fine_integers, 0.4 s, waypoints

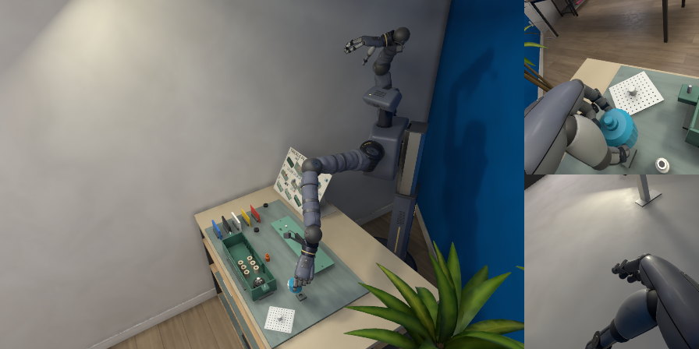R 222 8 826, 68 7 -73, 59 54 60, 96, tips 15 -12 123, 21 106 124, 4 106 125, -13 107 122, -28 104 102. L 170 863 120, 24 8 -97, 30 -95 0, 32, tips 15 -14 124, 15 -77 125, 7 -44 66, -10 -40 59, -21 -40 53. Base. Camera -243 1629 1219, 47 -70 -53, -86 -51 -10
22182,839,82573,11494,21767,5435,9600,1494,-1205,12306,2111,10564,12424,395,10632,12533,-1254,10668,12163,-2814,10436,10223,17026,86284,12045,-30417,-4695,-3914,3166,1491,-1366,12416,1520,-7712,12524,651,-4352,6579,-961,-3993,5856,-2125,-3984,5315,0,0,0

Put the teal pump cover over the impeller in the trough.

22202,841,82565,11495,21768,5439,9600,1492,-1200,12307,2113,10562,12425,393,10631,12533,-1256,10666,12164,-2815,10434,10224,27072,87091,13751,-30385,-4830,-3923,1701,1585,-3199,12127,1695,-5914,12209,651,-4455,6274,-961,-4145,5599,-2107,-4052,5215,0,0,0
